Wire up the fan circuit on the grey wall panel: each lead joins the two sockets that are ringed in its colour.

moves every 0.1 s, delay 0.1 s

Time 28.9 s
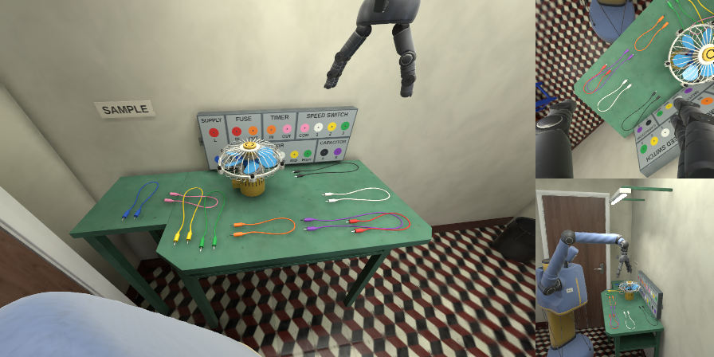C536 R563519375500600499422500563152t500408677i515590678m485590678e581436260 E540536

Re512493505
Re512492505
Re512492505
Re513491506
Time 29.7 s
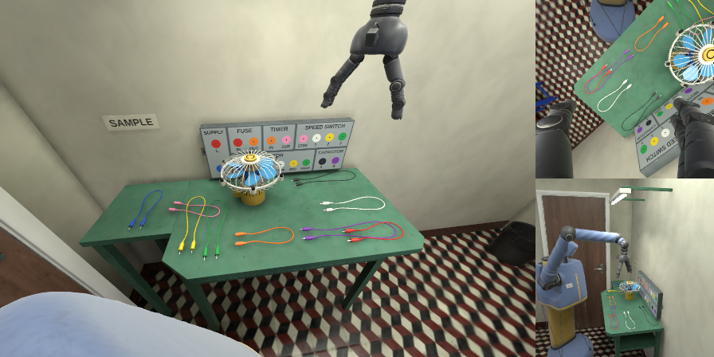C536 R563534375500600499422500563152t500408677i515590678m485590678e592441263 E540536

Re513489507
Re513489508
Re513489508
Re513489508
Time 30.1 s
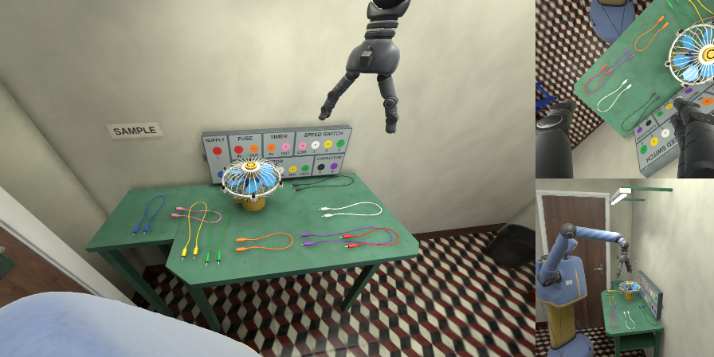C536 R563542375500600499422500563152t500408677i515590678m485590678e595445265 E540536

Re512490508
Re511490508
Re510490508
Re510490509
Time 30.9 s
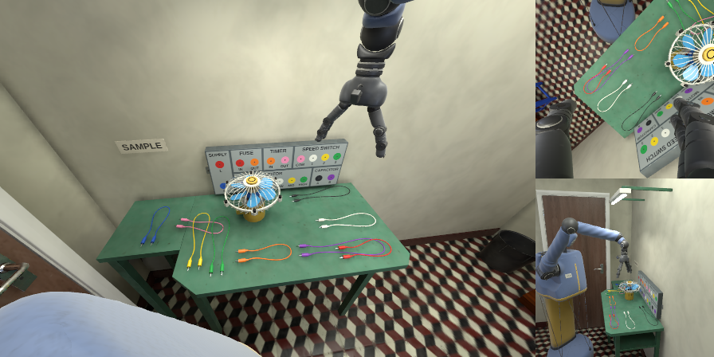C536 R563561375500600499422500563152t500408677i515590678m485590678e605452271 E540536

Re509490509
Re508490509
Re507490509
Re507491509
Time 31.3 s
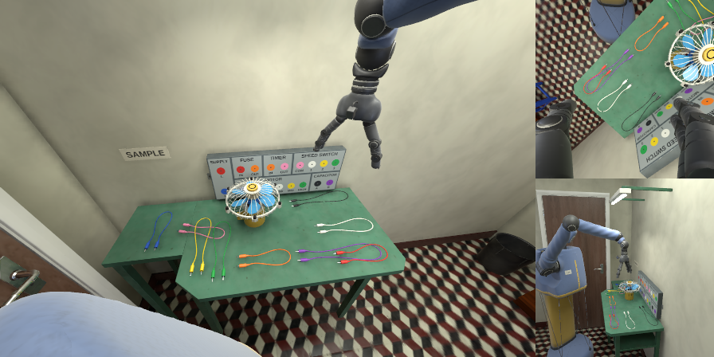C536 R563570375500600499422500563152t500408677i515590678m485590678e608456274 E540536

Re507491509
R499499500e507491509
Re507491509
Re506491509
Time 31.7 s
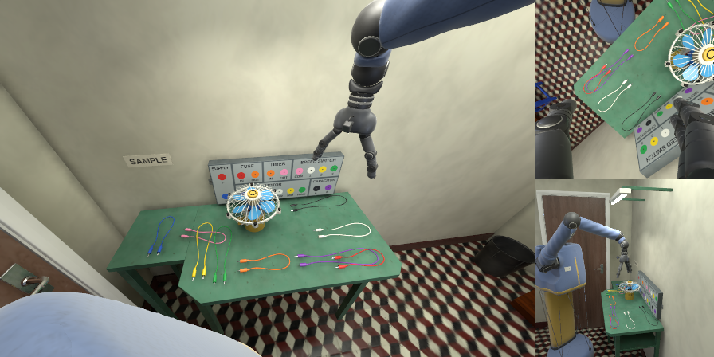C536 R563579375500600499422500563152t500408677i515590678m485590678e611461277 E540536

Re506491509
Re506491509
Re506492510
Re505492510
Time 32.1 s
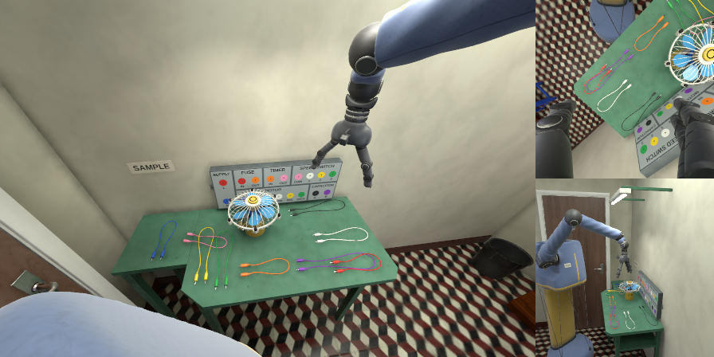C536 R563588375500600499422500562152t500408677i515590678m485590678e613465280 E540536

Re505492509
Re504492509
R498498500e504492509
Re504492509
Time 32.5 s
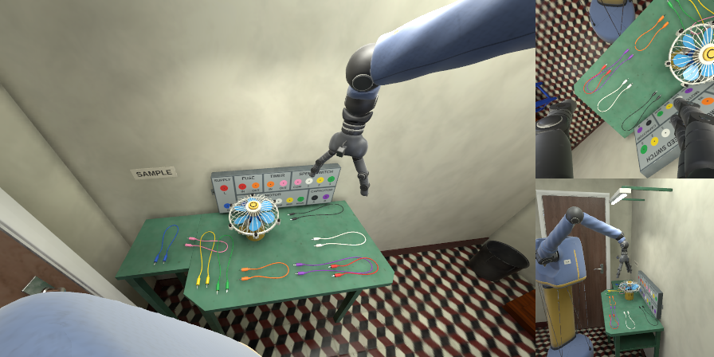C536 R563597375500600499422500563152t500408677i515590678m485590678e614469283 E540536

Re504492509
Re503493509
Re503494508
Re503496507
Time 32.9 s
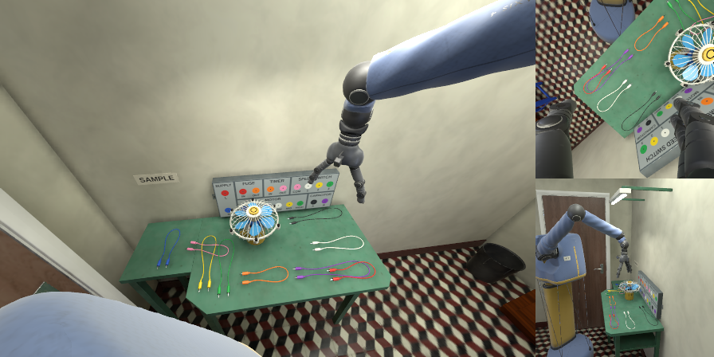C536 R563605375500600499422500562152t500408677i515590678m485590678e616474287 E540536

Re502497506
Re502497506
Re502497505
Re501498505
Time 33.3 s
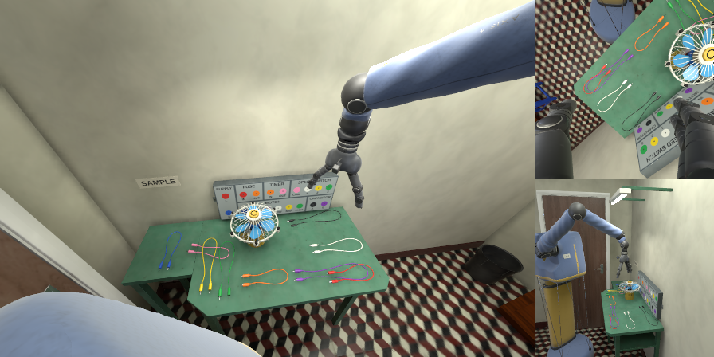C536 R563610375500600499422500563152t500408677i515590678m485590678e616476288 E540536

Re501499505
hold
Re501500504
hold
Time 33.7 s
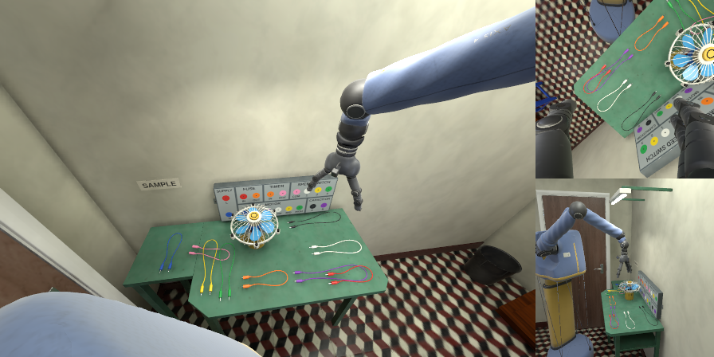C536 R563613375500600499422500562152t500408677i515590678m485590678e617478289 E540536

R498497500
hold
hold
hold
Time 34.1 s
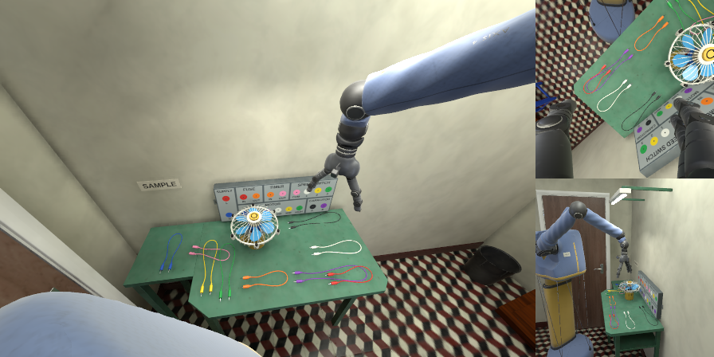C536 R563613375500600500422500562152t500408677i515590678m485590678e617478289 E540536

hold
R500499499
R501499499 B500500501
R503499499500501500500 B499501503
R504499498 B498501504
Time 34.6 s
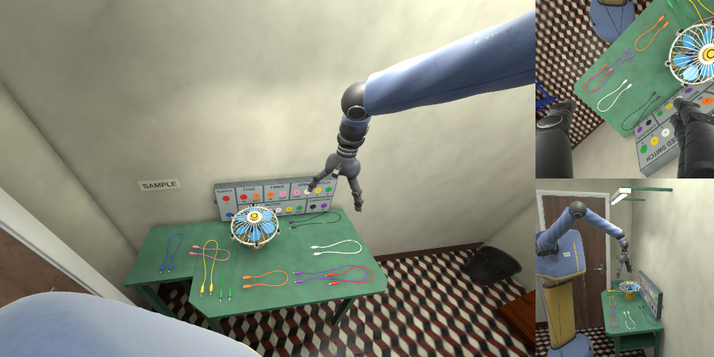C536 R564613375500600500422500563152t500408677i515590678m485590678e617478289 E540536

R505499498500501499500 B498501505
R507498497500501499500 B498501507
R509498497500502500500 B498502508
R512499496500502500500 B497502509
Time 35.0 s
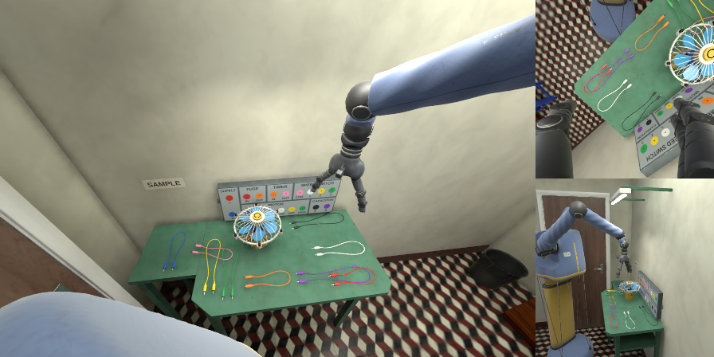C536 R567613374500600500423500564152t500408677i515590678m485590678e619478288 E540536

R514500495500502500500 B496503510
R515499495500502500500e509499495 B496503511
R516498494500502500500 B496503512
R517498494500503499500 B496503513
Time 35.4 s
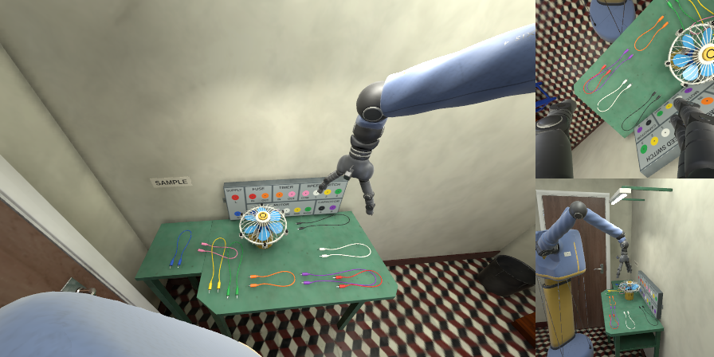C536 R574613372500600500425500566152t500408677i515590678m485590678e624479284 E540536

R519500493500503500500 B495503514
R520499493500503500500 B495503515
R523499491500503500500 B494504517
R523499490500503499500e512500488 B494504518
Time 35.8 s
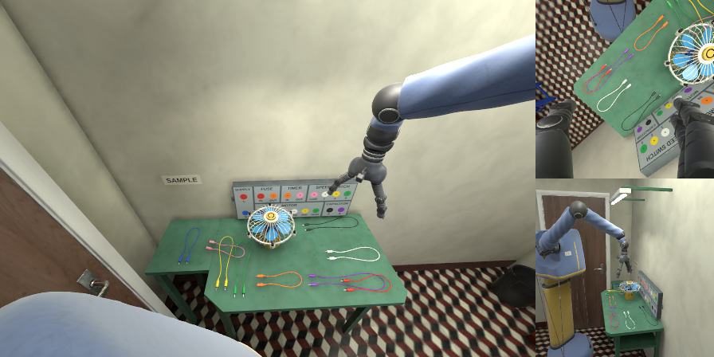C536 R584614369499600500429500570152t500408677i515590678m485590678e631479279 E540536

R524499489499504499500e512500488 B494504518
R524498489499504500500e513501487 B494505519
R527499489500504500500e516502485 B493505520
R528499488500504499500e516502484 B493505521
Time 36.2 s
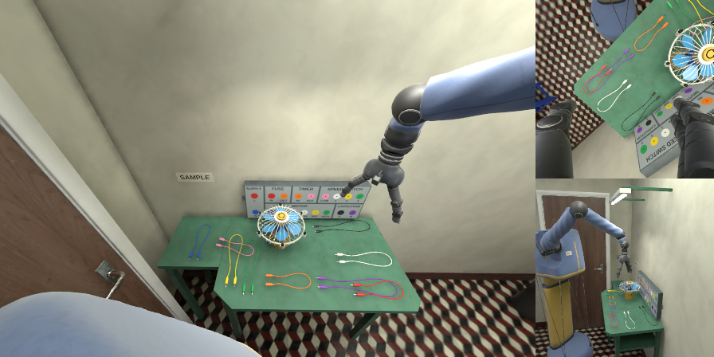C536 R596613364500600499433500574152t500408677i515590678m485590678e637478272 E540536

R528498486500504500500e517502483 B492505522
R529499485500504500500e517503482 B492505522
R529499484500505499500e517503482 B492505523
R529499483500505499500e516503482 B492505523
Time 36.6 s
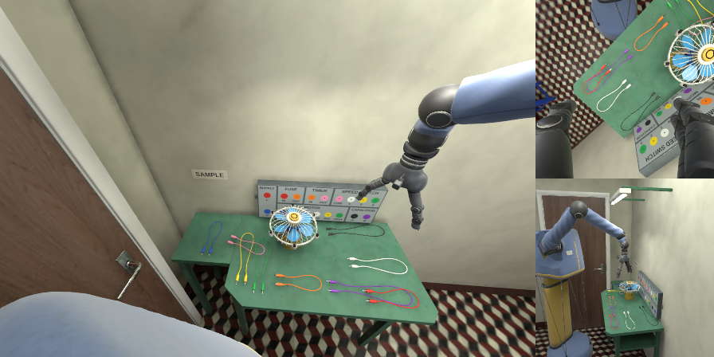C536 R609613359500600500438500578152t500408677i515590678m485590678e644478264 E540536

R530499483500505500500e515502481 B492506524
R531499482499505500500 B492506524
R530498482499505500500 B492506524
R531498481500505499500 B491506525
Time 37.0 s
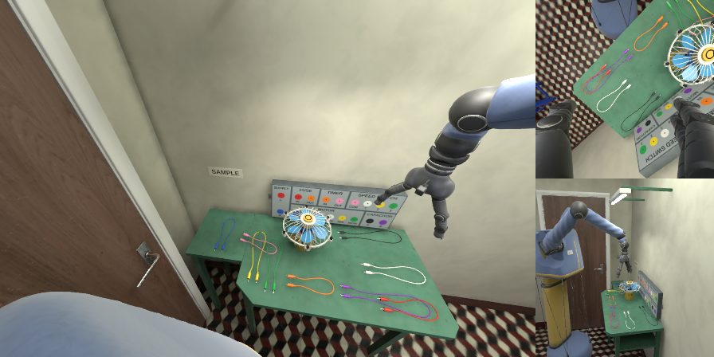C536 R621614352499600499443500582152t500408677i515590678m485590678e650479256 E540536

R531499479500505499500e515503477 B491506526
R530498478500505500500e513502477 B491505525
R529498478500505500500 B492505525
R530499477500505499500 B492506526
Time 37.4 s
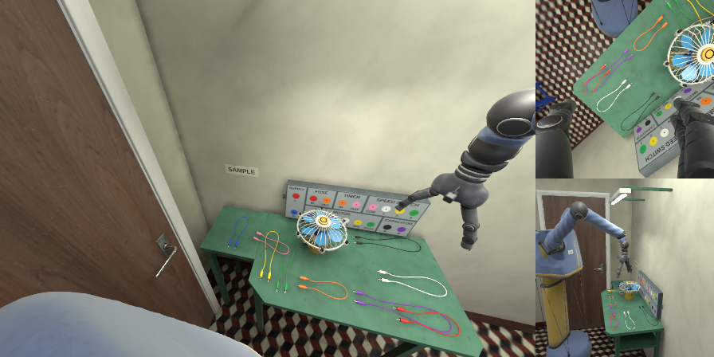C536 R637613343499600500450500587152t500408677i515590678m485590678e657479244 E540536

R530499478499504499500 B491506526
R529499477499505500500e511503477 B491506525
R527498476500505500500e511502475 B491506525
R527498475500505499500e511503475 B492506525
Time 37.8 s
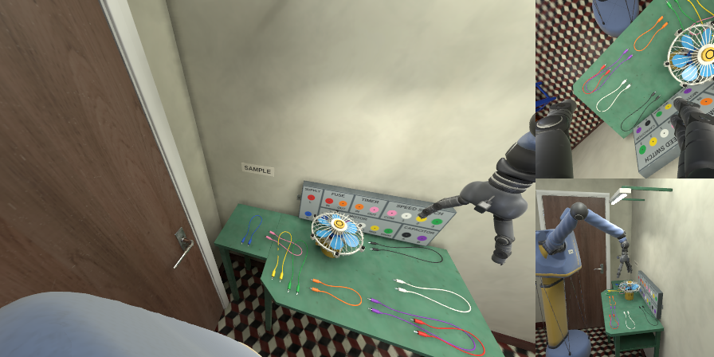C536 R650613333499600500456500590152t500408677i515590678m485590678e662480232 E540536

R527499475500505499500e511505477 B492506525
R526499476500505500500e510506476 B492506525
R525499476500505500500e509505477 B491505524
R524498475499504499500 B492505523
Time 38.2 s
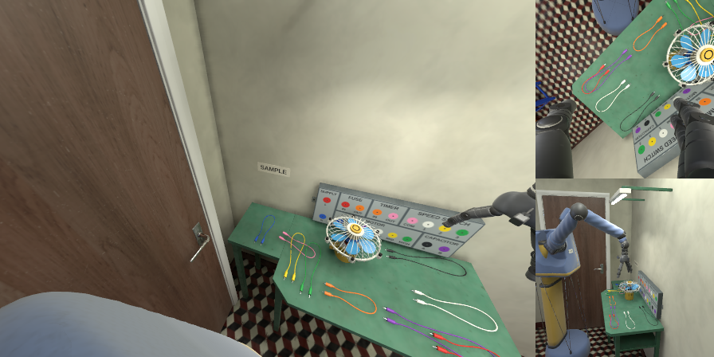C536 R660613324499600500462500593152t500408677i515590678m485590678e666481223 E540536

R523498474499504499500 B492505523
R522499475500504500500 B492506523
R521499476500505500500e507506477 B492505523
R520498477500505500500e505504479 B493505522
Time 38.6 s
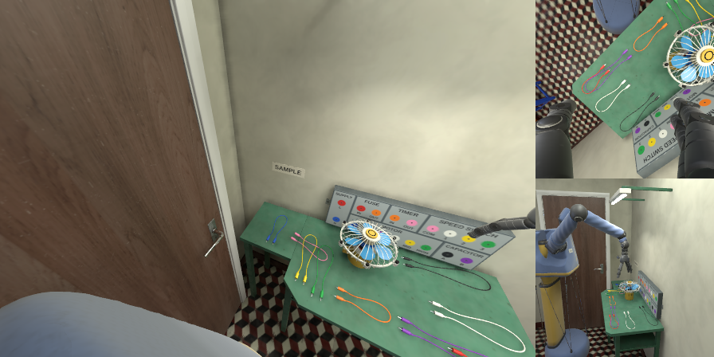C536 R671614314499600500468500595152t500408677i515590678m485590678e669483212 E540536

R519498477500504499500e504504482 B493505520
R518499477499504499500 B493505519
R516499478499503500500 B493504519
R515498479500503500500 B494504518
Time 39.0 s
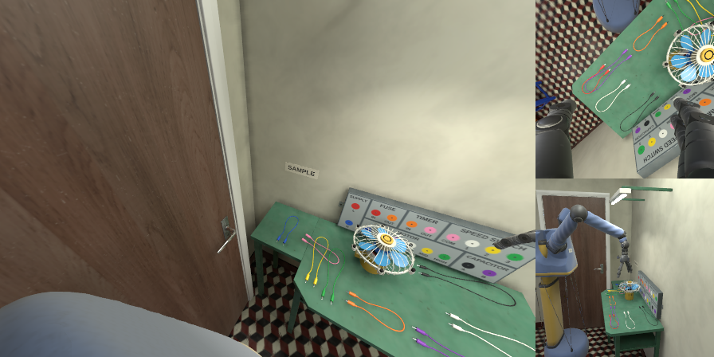C536 R681614303499600499474500597152t500408677i515590678m485590678e671485201 E540536

R515499479500504500500 B494504517
R514499480500504499500e503504484 B495504517
R512499482500503499500e501502486 B495504516
R510498484500502500500 B495503514
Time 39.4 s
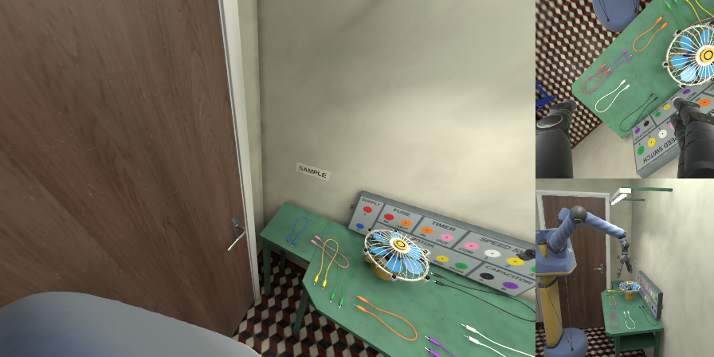C536 R687614296500600500479500598152t500408677i515590678m485590678e672486194 E540536

R509498484499502500500 B495503513
R509498484499502500500 B496503512
R508499486500502499500 B497503511
R507499488500502499500 B497502510
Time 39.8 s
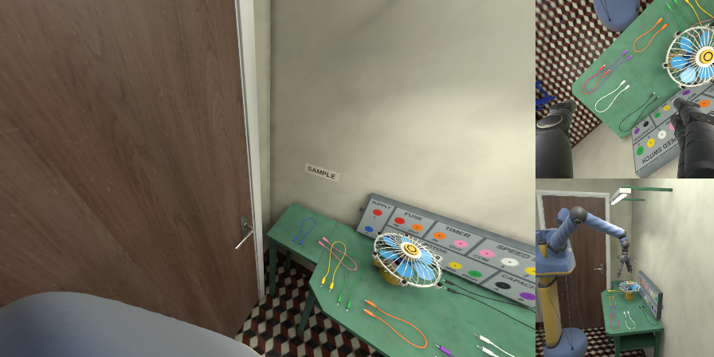C536 R692614289499600499482500598152t500408677i515590678m485590678e673487188 E540536

R505498490500502500500 B497502509
R504498491500502500500 B497502508
R503498492 B498501506
R502498493 B498501505
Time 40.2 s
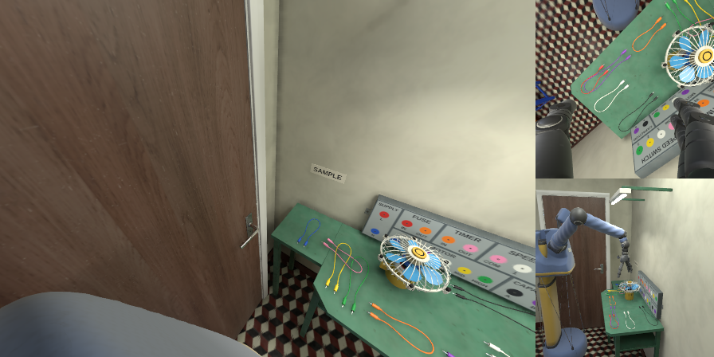C536 R695614285500600500485500599152t500408677i515590678m485590678e673489184 E540536

R502499495500501500500 B499501504
R500499497
hold
hold
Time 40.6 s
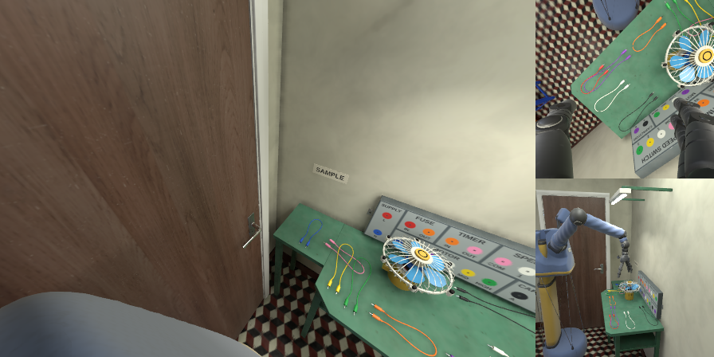C536 R696614283500600500486500599152t500408677i515590678m485590678e673490182 E540536

hold
hold
E489503
E464511
E430522
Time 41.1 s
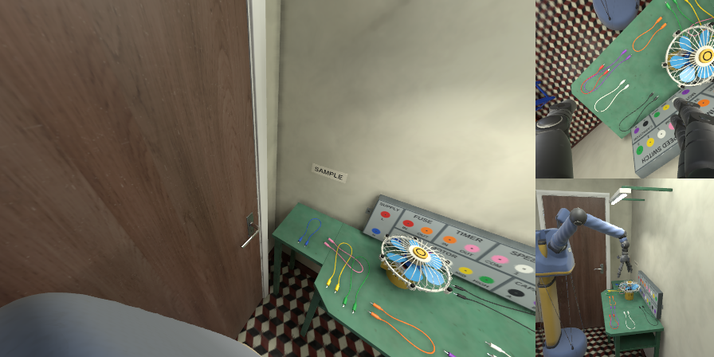C537 R695613287500600500483500599152t500408677i515590678m485590678e674489186 E539537

E398532
E374539
E365542
E372540
